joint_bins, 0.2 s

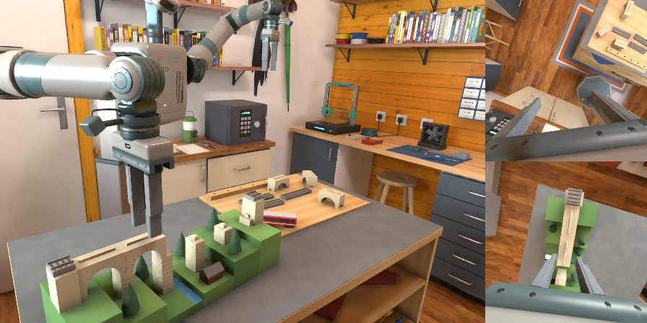R joints 95 84 -94 83 -89 90 -66, 486 -688 174, 2 0 -100, -91 42 -1, 47. L joints -5 123 30 119 -50 92 -140, 388 400 435, 0 0 -100, 0 -100 0, 128. Torso joints 781. Base. Camera 835 -1153 470, -32 90 -29, 94 35 4

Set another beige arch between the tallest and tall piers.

127 125 131 146 129 132 151 93 128 128 128 128 128 128 128 255 128 128 128 128
